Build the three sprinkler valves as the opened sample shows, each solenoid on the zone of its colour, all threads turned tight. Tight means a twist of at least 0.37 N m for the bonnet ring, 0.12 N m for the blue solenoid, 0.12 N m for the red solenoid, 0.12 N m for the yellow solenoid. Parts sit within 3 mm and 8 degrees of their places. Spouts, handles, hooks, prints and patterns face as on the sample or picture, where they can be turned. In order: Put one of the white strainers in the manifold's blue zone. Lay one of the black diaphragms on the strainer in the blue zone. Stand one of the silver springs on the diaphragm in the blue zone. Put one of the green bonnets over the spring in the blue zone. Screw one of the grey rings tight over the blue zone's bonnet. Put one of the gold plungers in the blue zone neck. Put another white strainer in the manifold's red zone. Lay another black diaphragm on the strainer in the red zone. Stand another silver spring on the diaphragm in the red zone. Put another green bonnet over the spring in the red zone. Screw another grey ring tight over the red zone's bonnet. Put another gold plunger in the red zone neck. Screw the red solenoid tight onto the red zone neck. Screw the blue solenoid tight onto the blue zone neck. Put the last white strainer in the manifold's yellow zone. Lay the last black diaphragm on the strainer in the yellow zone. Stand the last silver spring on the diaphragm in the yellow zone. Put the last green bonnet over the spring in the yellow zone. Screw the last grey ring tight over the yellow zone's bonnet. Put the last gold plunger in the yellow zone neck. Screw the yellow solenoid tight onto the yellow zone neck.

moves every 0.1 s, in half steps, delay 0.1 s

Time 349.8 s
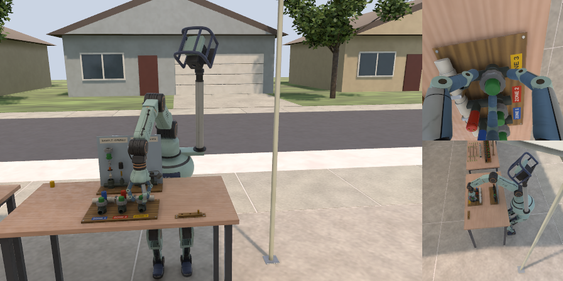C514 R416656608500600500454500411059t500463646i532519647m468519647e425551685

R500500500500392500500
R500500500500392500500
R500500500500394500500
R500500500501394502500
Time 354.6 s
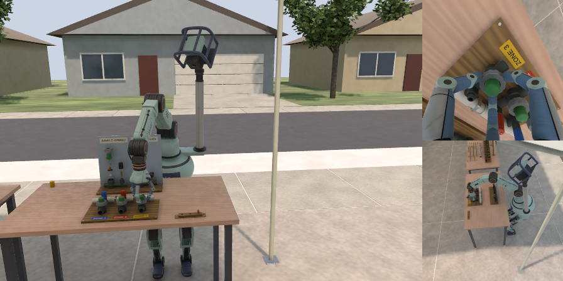C514 R416656608500600500403500476042t500471646i525515646m475514646e425552685

R502500499498602501500
R502500499500602500500
R500500500500604500500
R500500500500602500500
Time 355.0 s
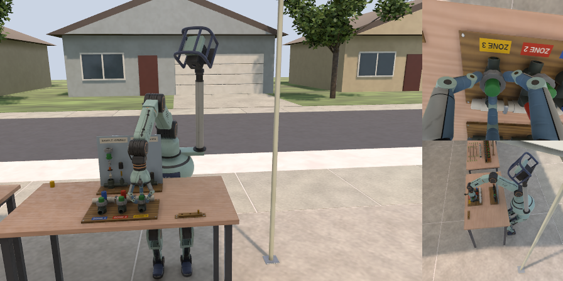C514 R416656608500600500414500551042t500471646i525515646m475515646e425552685

R500500500500600500500
R500500500500590500500
R500500500500576500500
R500500500500556500500
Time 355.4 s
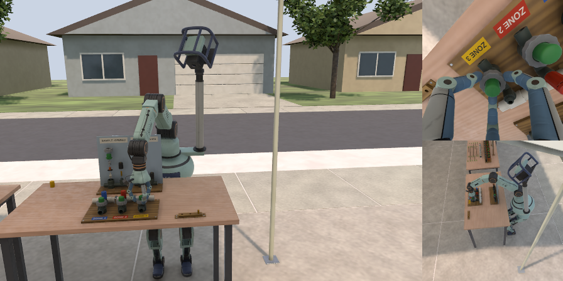C514 R416656608500600500462500592042t500471646i525515646m475514646e425552685

R500500500501538502500
R500498500501520502500
hold
hold
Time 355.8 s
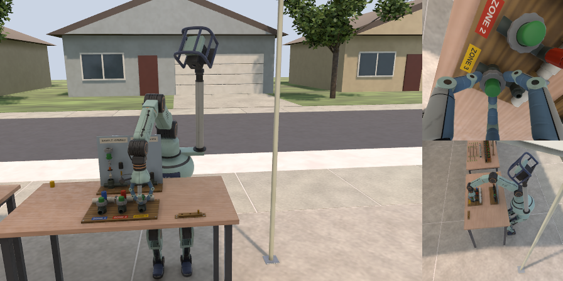C514 R416656608500600501492499600042t500471646i525515646m475514646e425552684

hold
Ri484490493m518488492
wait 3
R500498500498496501500t500507498i491495497m509494497
R500498500500490500500t500499500i499500500m501500500
R500498500500476500500t500498500i502501500m498501500
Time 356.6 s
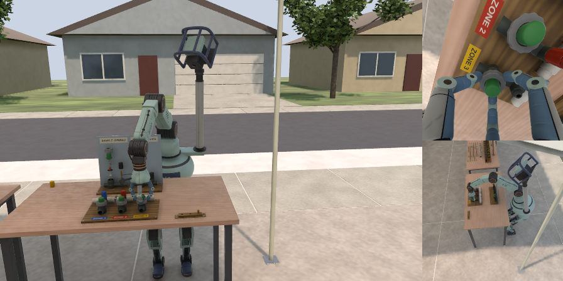C514 R416656608500600500490500599043t500470646i525515646m475514647e425552685

R500498500500458500500t500496500i504502500m497502500
R500498500500432500500t500494500i506502500m494504500
R500500500500412500500t500494500i506502500
R500502500500402500500t500497500i504502500
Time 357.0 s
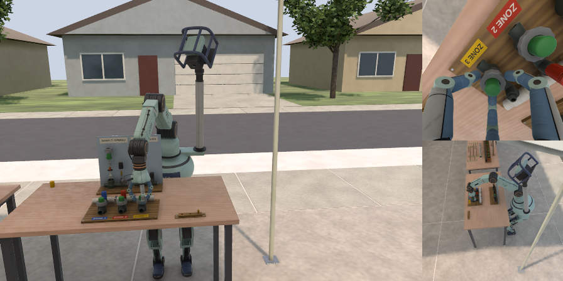C514 R416656608500600500451500587053t500465646i530517646m470517647e425551685

R500500500502400499500
R500500500502400499500
R500500500500398500500
R500500500500398500500
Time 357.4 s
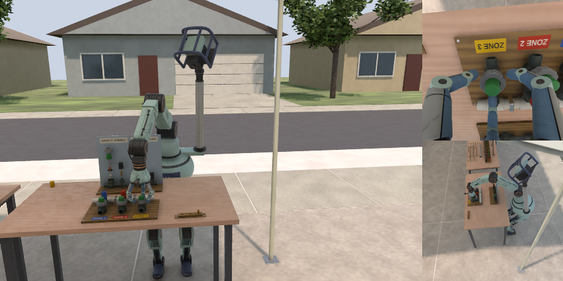C514 R416656608500600500408500540058t500463646i532519646m468519647e425552685

R501500502500400500500
R500500500502400499500
R500500500502400499500
R500500500500398500500
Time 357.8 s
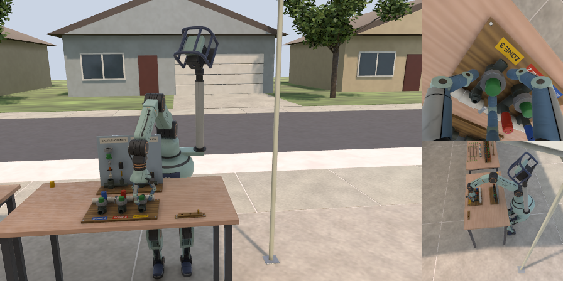C514 R416656608500600500410500456059t500463646i533519646m468519647e425552685

R500500500500400500500
R500500500500400500500
R500500500502398499500
R500500500502400499500
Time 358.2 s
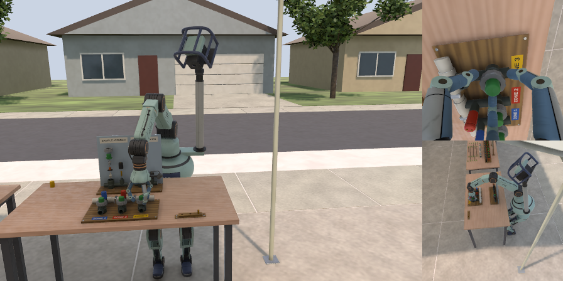C514 R416656608500600500457500410059t500463646i533519646m468519647e425551685

R500500500500402500500
R500500500500402500500
R500500500500402500500
R500500500500412500500
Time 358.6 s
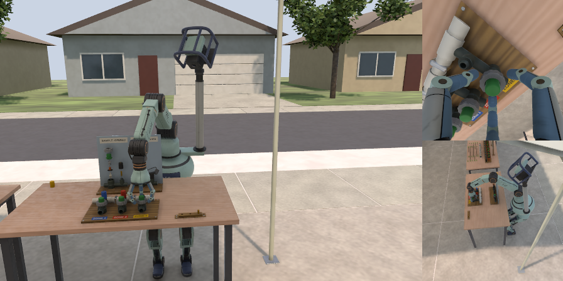C514 R416656608500600500539500408059t500463646i533519646m468519647e425551685

R500500500500424500500
R500500500500442500500
R500500500500462500500
R500500500500482500500
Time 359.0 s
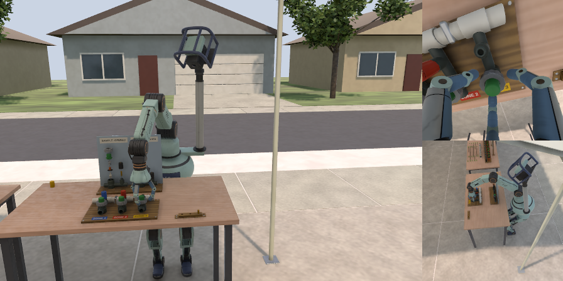C514 R416656608500600500578500437059t500463646i533519646m468519647e425551685

R500500500500494500500
hold
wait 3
R500502500
hold
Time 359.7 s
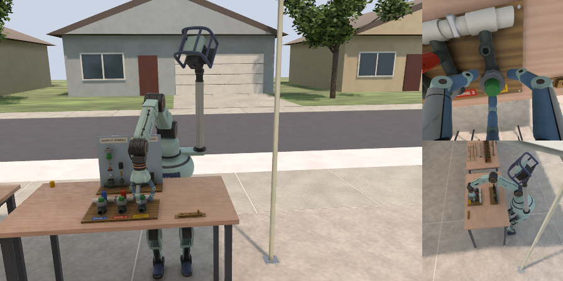C514 R416656608500600500583500444059t500463646i533519646m468519647e425551685

hold
hold
R500500500500504500500t500504500i496498500m505497499
R500500500500506500500
R500500500500508500500t500504500i496498500m505497500
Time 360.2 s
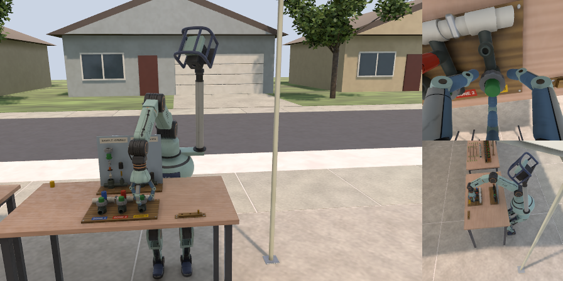C514 R416656608500600500582500442055t500465646i531518646m469518647e425551685

R500500500500512500500t500504500i496498500m504498500
R500500500500524500500t500504500i496498500m504498500
R500500500500538500500t500504500i496498500m504498500
R500500500500552500500t500499500i496497500m500499500
